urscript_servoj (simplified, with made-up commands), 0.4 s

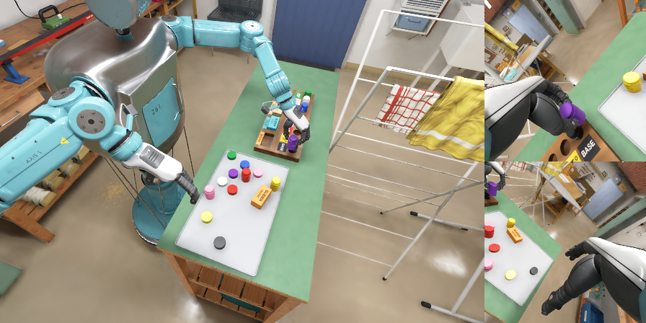R joints 111 89 -71 140 86 -87 51, 368 -330 307, 0 0 -100, 100 0 0, 96, tips 15 -12 123, 21 106 124, 4 106 125. L joints 94 30 -95 89 56 -60 58, 609 111 133, 0 0 -100, -98 19 0, 28, tips 15 -24 124, 24 -67 125, 7 -67 125. Torso joints 301. Base. Camera 602 -576 797, -17 60 -78, 95 32 4
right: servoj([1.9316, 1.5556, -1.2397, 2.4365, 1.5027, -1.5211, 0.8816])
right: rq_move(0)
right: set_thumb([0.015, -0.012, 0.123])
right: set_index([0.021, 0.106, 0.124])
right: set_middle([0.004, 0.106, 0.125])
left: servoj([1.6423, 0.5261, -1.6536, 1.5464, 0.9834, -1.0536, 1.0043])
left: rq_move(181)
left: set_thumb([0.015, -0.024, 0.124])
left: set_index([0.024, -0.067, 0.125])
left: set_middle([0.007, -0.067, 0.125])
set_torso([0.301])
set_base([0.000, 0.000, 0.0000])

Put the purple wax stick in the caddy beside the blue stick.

right: servoj([1.9326, 1.5551, -1.2388, 2.4364, 1.5033, -1.5227, 0.8816])
left: servoj([1.6468, 0.7672, -1.6541, 1.5761, 1.0869, -0.9496, 0.7861])
left: rq_move(219)
left: set_thumb([0.018, -0.049, 0.116])
left: set_index([0.022, -0.054, 0.121])
left: set_middle([0.006, -0.057, 0.121])
